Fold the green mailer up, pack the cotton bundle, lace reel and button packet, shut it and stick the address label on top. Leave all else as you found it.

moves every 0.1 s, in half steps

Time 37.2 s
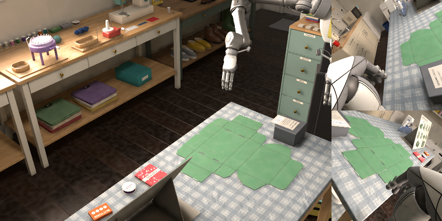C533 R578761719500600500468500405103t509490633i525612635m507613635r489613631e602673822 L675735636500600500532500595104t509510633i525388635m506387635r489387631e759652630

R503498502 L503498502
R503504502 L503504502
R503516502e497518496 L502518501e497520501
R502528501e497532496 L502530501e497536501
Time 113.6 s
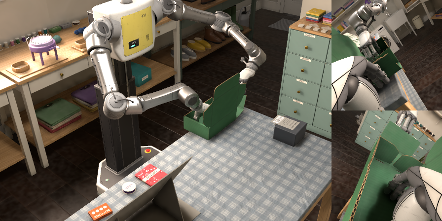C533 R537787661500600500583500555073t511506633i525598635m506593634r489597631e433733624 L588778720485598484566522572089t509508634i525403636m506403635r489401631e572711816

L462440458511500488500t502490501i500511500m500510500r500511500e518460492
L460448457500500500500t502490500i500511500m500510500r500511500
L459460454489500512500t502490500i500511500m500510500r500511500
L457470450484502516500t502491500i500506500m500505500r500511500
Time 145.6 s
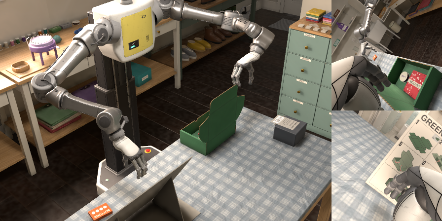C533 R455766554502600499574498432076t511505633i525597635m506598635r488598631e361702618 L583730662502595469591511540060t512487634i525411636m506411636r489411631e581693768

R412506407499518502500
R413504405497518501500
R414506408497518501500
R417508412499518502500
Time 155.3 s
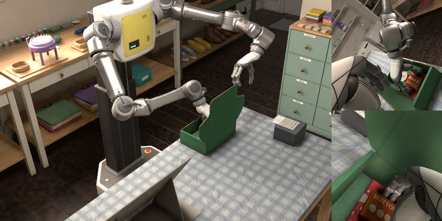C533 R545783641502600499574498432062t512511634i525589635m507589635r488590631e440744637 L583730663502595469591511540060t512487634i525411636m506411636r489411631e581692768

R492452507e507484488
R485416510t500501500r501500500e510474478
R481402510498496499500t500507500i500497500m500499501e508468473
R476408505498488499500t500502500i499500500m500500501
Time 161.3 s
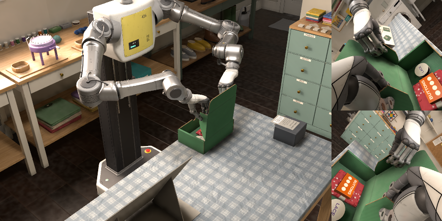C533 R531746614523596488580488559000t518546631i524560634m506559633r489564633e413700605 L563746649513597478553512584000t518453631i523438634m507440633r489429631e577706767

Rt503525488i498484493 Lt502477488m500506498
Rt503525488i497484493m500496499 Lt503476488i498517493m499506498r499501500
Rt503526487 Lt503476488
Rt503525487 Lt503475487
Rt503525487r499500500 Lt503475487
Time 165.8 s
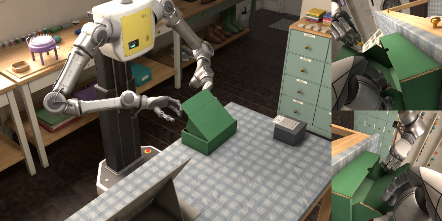C533 R499752627573535442564494577040t514522634i525579635m507579635r489579631e361733636 L554765663564535432572506570000t518452631i524439634m506439635r489437631e546752800

R446484440511512504500t499492500i500508500m500508500r500508500 Lt504474485r500501500
R481474457525526512500t498490500i500510500m500510500r500510500 Lt504474485
R515466474540540518500t498489500i500511500m500511500r500511500e543510476 Lt504473485
R535462483550548521500t498489499i500511500m500511500r500511500e577526465 L501500503t504473485
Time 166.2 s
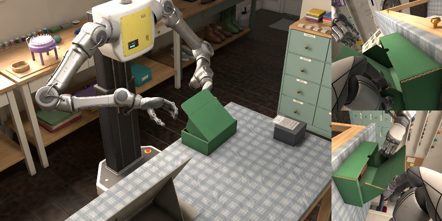C533 R493748616559552438577487563062t512512634i525590635m507590635r488591631e359728633 L554765662564535432571506570000t518452631i524439634m506439635r489437631e546752800

R538462485552550522500t498489499i500511500m500511500r500511500e596520455 Lt505473485
R537460484552550522500t498489500i500511500m500511500r500511500e609506449 Lt505473484r500501500
R535460483552550522500t498489500i500511500m500511500r500511500e614494447
R536462481552550522500t498490500m500511500r500510500e618484449
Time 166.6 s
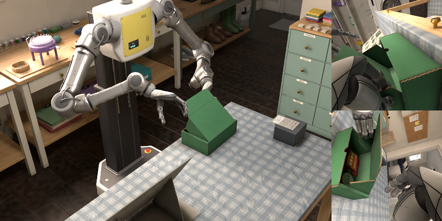C533 R500742612527582449596484524091t510498634i525605636m507604635r488605632e380729623 L554765662564535432571506570000t518452631i524439634m506439635r489437631e546752800

R536462481552548522500t499490498i500510498m500511499r500510499e618476454
R535462478551548524500t499491496i500509496m500510497r500510497
R534464480551548524500t499494497i500507497
R539470499547548522500
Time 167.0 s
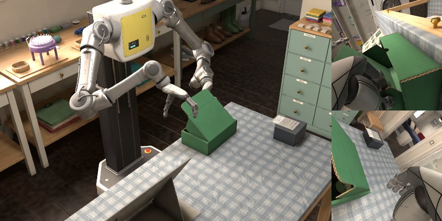C533 R506736609497598480599499485103t508487631i525616632m507617633r488617629e404723614 L554765662564535432571506570000t518452631i524439634m506439635r489437631e546752800

R547480526540546523500
R559494567531540522500i500501500e618484502
R569504601522536522500e614458497
R575510616517534523500e611434494 Lt505473484i497517493r500500501
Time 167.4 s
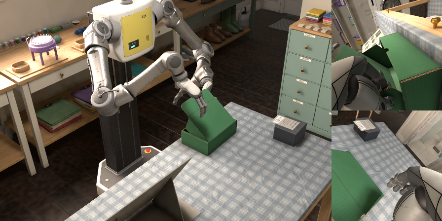C533 R518734622479597509588523458103t508485630i525617632m507618632r488618629e428718613 L554765662564535432571506570000t518452631i524439634m506439635r489437631e546752800

R574512617515532522500e609422497
R561522608514528519500e592430504
R541530590511524513500e571444508 Lt505473484r500503500
R509542562508514507500e527486506
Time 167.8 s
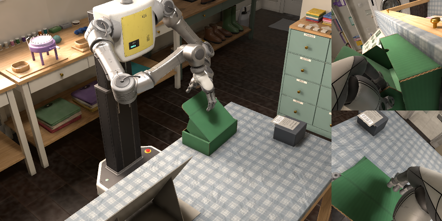C533 R531739645468592523573540444103t508485630i525618632m507618632r488618629e448703614 L554765663564535432571506570000t519452631i522439635m506439635r489437633e546752800

R483550539e494518503
R479534518e485526503 Lt505473484r500503499
R488512505e492514502 Lt505473484
Rm499499501e497506501 Lt505473484r500502500
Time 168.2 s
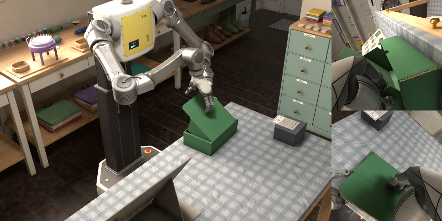C533 R529745650468592525571540443103t508485630i525618632m507619632r488618629e447706614 L554766663564535432571506570000t519451630i522438635m506439634r489439633e546752800

Lt505473484i500518492
Lt503480489i500514494m500507497r500501500
Rm499498501 Lt501493497i499505498m500502499
Lt500501500i499500500m499500500r500500499
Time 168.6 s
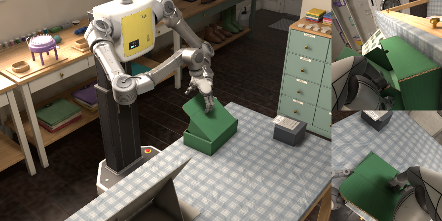C533 R529745650469592524572540443103t508485630i525618632m507619632r488618629e447706614 L554766663564535432571506570000t518452631i524439635m507439635r489438633e546752800

Rm499498502 Li499499500m500499500r500499499
Li499499500m500499500
Lt500499500i499498500m500499500r500499500
Rm499498501 Lt500501500i499497500m500497500r500497500
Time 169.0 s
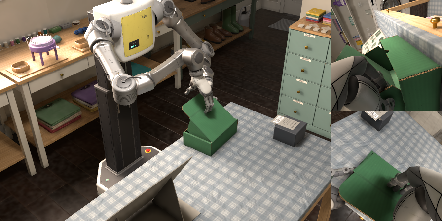C533 R529746650468592525572540443103t508485630i525618632m506618633r488618629e447706614 L554765663564535432571506570001t518454631i522437635m506437635r489437632e546752800

Lt498509501i500493500m500493500r500494499
Rm500498500 Lt497518501i501490500m500490500r500488499
Lt497520502i502488500m500489500r500481499
Li502490501m500491501r500484499
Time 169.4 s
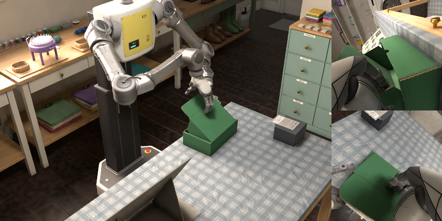C533 R528746650468591525571540443103t508485630i525618632m506617633r488618629e447706614 L554765663564535432571506570027t515470633i523426635m506427635r489425631e546752800

Rm501499500 Lt499507501i502495500r500487498
Lm500497500
Lr500498500
L495494504r500505501
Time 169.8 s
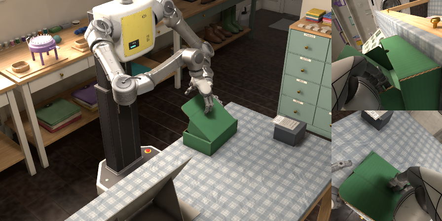C533 R528746650468591525571541443103t508485630i525618632m506617633r488618629e447706614 L554765663564535432571506570039t514477634i525422635m506421635r489413630e546752800

R500500500500496500500 L476474519r500507502
R502500497500492500500 L455454535
R503502495500488500500 L444442542r499504501
R503502495502488501500 L452444549r499503500
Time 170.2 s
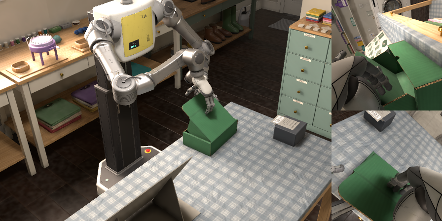C533 R529746649467592523574540447103t508485630i525618632m506617633r488618629e447705614 L546758669564536432571506570040t514477634i525422635m506421635r489420632e547750804

L490460563
R497504501m501501500 L532480578500500500500m500501500r500503500
R491516509498500499500 L557490578504500505500t501497500i500504500m500505500r500506500
R483528514497500496500 L562496560509500512500r500506500
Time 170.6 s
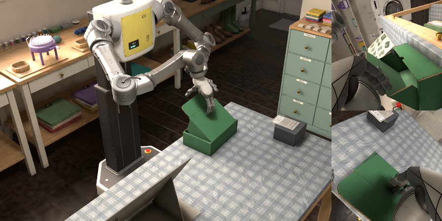C533 R529747649466592522576540449103t508485630i525618632m507617633r488618629e446706614 L548752681564536432571506570039t514477634i525422635m506421635r489423632e551742819

R478540515495500493500 L564498517521500523500t501497500m500505500r500506500
R475552516492500489500m500500501 L563502478533500535500t500497500i500504500m500505500r500506500
R477562512489500482500 L566504457541500541500r500506500
R478562511488500480500 L565506454544500543500t500497500i500503500m500505500r500506500
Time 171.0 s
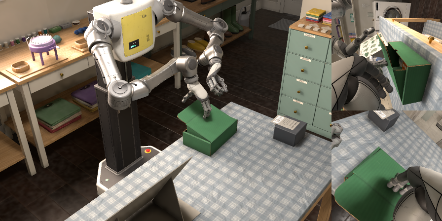C533 R526756652473595517578532447103t508485630i525618632m507617633r488618629e440714615 L562754683554559440570507571029t515473634i525427635m506428635r489431632e570718813

R483542509492500486500 L560504458541500541500t500497500i500504500m500505500r500506500
R487522507495500493500 L555502464536500538500t500497500m500505500r500506500
R494510503m499500500 L554506461532498536500t501497500i500504500m500505500r500506500e538368395
L554512452528494536500t501496500i500504500m500505500r500506500e520420392
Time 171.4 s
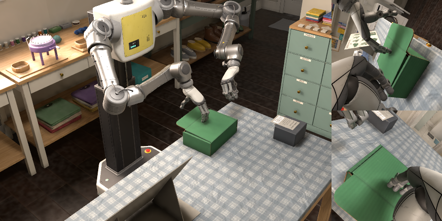C533 R524764653482598511581521445103t508485630i525618632m507619633r488618629e435719616 L576758675530588463568508573020t515470634i525432635m506435635r489439632e583687794

L550518439521492537500i500504500m500505500r500505499e504484395
L548534424511486541500t501496500i500504500m500505500
Rm499498500 L544546410504482541500t501496500i500504500m500505500
L531554407499480538500i500504500m500505500r500501500
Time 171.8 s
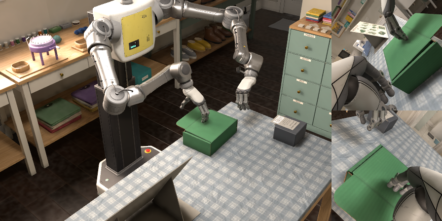C533 R524764653482598511581521446103t508485630i525618632m507618633r488618629e435719616 L587765659506596473557519580010t516465634i525437635m506441635r489444631e582693772

L512552410495482529500t501496500i500504500m500504500
L478542417496488516500i500504500
L448530420496494507500t501496501i500504500e460536416
L435524424496498503500t501496501i500504500e461522423
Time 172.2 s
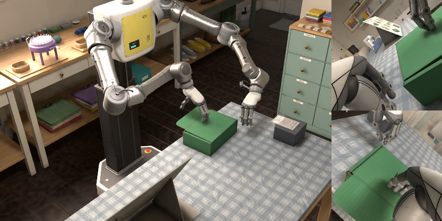C533 R524764653482598511581521445103t508485630i525618632m506618633r488618629e435719616 L584774640493595471547529583001t517461634i525442635m506445635r489445631e574705753

R500500500498500495500 L432524425496500500500t501496500i500504500e457524425
R516508495485500478500 L434522426496500500500t501494500e451526424
R529514489473500462500m501500500 L441518437496500500500t501494498i499502499m500502499e453522432
R531520490470500456500 L459510468t502484494i498508497m500505498
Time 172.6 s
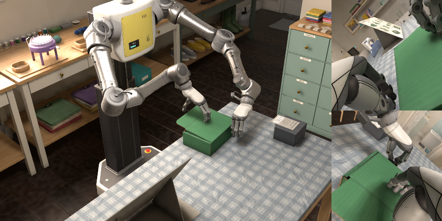C533 R528766651496600502583504444103t508485630i525618632m506617633r488618629e433723617 L571779624492594468547532582000t517456635i525444635m506445635r489445631e565709738

R525524493470500456500 L472504496t503473487i496515493m499508496
R516526495476500461500 L483498514t502483493i498510496m500505498
R511528497481498469500m500501500e471536518 L487498515t501494498i499505498m500501499
R513524493484498475500t500503501 L488498509t500501500i501502500m500499501
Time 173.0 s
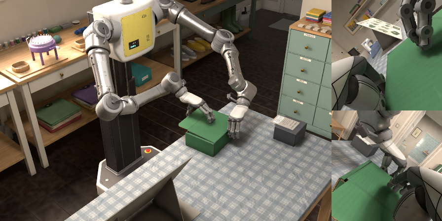C533 R532770649521597486580475446103t508482629i525618632m507617633r488618629e426732622 L568779624493594468547532582000t518453633i525444635m506448634r489445631e566709740

R516518488486500481500 Lt501493497i499506498m500501499
R517506486488500484500t501509503 L486500504t504480491i497512494m500505497
R519498487492500486500t502512504 Lt504468484i496518490m499508495
R519492487494500490500t502514505 Lt504469485i496518491m499507496
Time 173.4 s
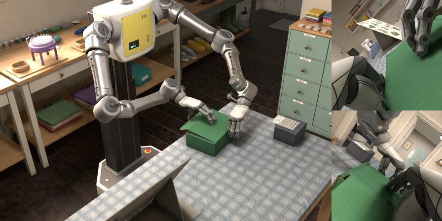C533 R535773647534591477576459450103t507478628i525618632m507618633r488618629e423736624 L568779624491594468547532582000t518453633i524445635m506448634r489445631e566709740

R510492494t500504501i500496501m500498500r500498501 L488500505498498499500t503471485
R490488510504502505500t499511503i499488503m500493501r500495503 Lt503472486
R470482525510502515500t498520505i499483504m500490501r500494503e506486490 L494498503t503474486
R464472531514500519500t498516505i499486504m500492502e509478484 Lt503474486
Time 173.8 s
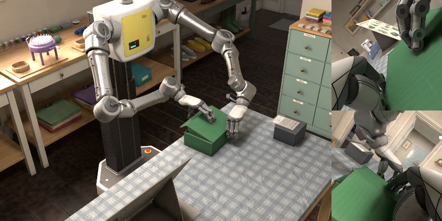C533 R533771648532592479577462448103t508485630i524614633m507614633r488614631e424735623 L567779624491594468547533582000t519449632i525443636m506451632r489445631e566709740

R468466528513500521500t498512502i500487505m500491503r500496500e513476485 Lt503475486
R478466520512500520500t497505500r500494500e519474486 Lt503475486
R488468514513500519500t499502500i500493501m500495501r500491500 Lt503475486
R494470506511500518500t498500501i500506497m500508498r500508497 Lt503475486
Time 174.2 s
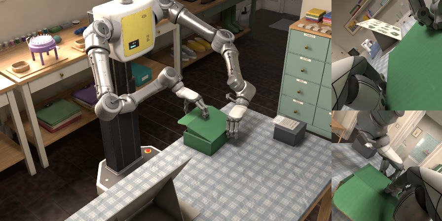C533 R527765653519597488581478446092t510495632i524602638m507605636r488607632e426730620 L566780624492594467547532582000t519449632i525442636m506452632r489445631e566709740

R498474503510500515500t499490498i501516494m500512497 Lt503475486
R499484502 Lt503475486
R499494502501500503500i500507498r500504499 Lt503483492i497516493m500501500
Lt502492496i498511496m500498501
